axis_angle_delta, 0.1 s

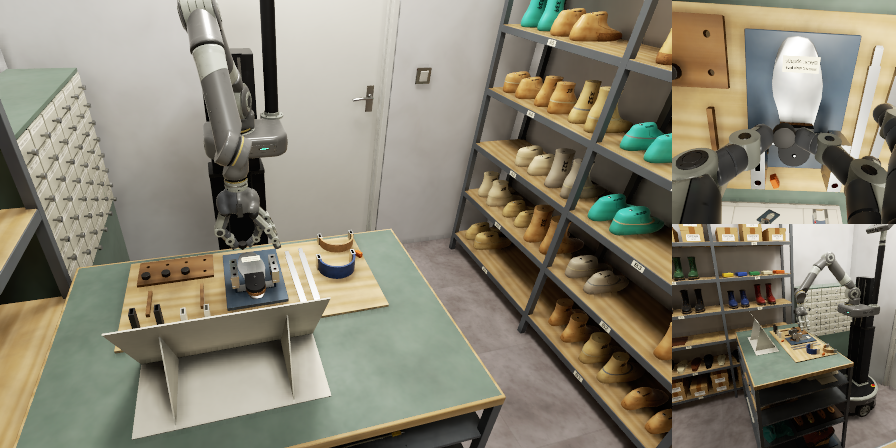R 572 -31 141, 0 0 -100, 1 100 0, 19, tips 0 -22 175, 30 94 176, 0 20 177, -30 95 176. Base. Camera 1594 -71 858, -80 25 -55, 27 96 4

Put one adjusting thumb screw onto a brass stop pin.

position: 1.3 2.7 -0.1; rotation: 0.00 0.00 1.00 22.5; gripper: 0.5; thumb: 0.0 0.6 -0.2; index: 0.0 0.0 0.0; middle: 0.0 -1.0 -0.3; ring: 0.0 0.0 0.0
base: 0.0 0.0 0.0
